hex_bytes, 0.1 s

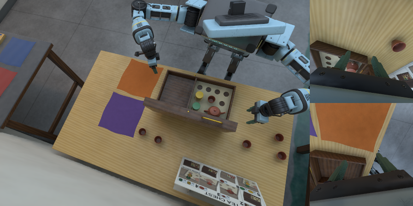R -123 1086 673, 9 100 0, -10 0 100, 87. L 410 1106 317, -31 95 5, -19 -1 -98, 63. Base. Camera 1222, -11 93 35, 99 11 0

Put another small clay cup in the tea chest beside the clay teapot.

80080080080080080036684D8C78088008008006D8800800800
